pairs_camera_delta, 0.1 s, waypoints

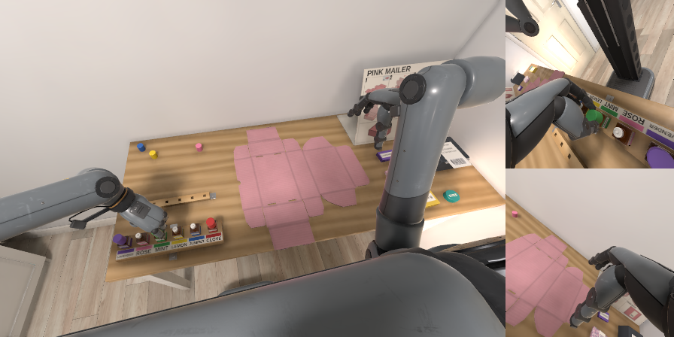R 291 -105 540, 0 55 83, -21 -81 54, 96, tips 17 -13 122, 29 106 123, 6 107 125, -18 107 121. L -287 183 628, -9 52 85, -94 -33 11, 10, tips 16 -28 123, 25 -63 125, 6 -45 63, -14 -43 56. Base. Camera 712, 0 -56 -83

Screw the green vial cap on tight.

R: position x=+0 y=+0 z=+1 | L: position x=+1 y=+0 z=+0 rotation rx=+0.0 ry=+7.0 rz=+10.4 grip=-10 thumb thumb_x=+6 thumb_y=-27 thumb_z=-10 index index_x=-2 index_y=+26 index_z=-12 middle middle_x=+0 middle_y=+0 middle_z=+0 ring ring_x=+0 ring_y=+0 ring_z=+0 | base forward=+0 left=+0 turn_left=+0.0
